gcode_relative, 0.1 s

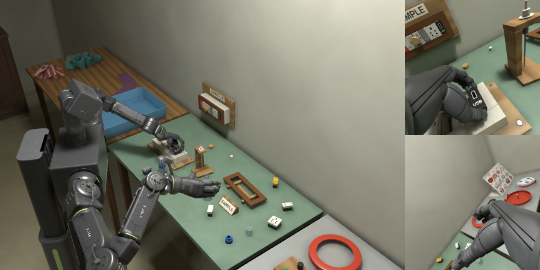R 493 -214 406, 59 72 -37, 75 -65 -9, 81, tips 13 -10 103, 18 89 104, 3 90 105, -11 90 102, -24 88 86. L 426 444 67, 20 -27 -94, -90 -43 -7, 40, tips 14 -12 105, 20 -64 105, 5 -64 105, -8 -36 47, -18 -35 43. Base. Camera 365 -1383 1378, 9 83 -56, 99 -13 -4

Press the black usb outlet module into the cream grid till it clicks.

T2 G91 G1 X0.1 Y0.1 Z0.9 A0.0 B0.0 C0.0 S26.8
T2 M100 (thumb) 1.0 7.1 0.0
T2 M100 (index) 1.0 -4.0 0.0
T2 M100 (middle) 0.1 -4.1 0.1
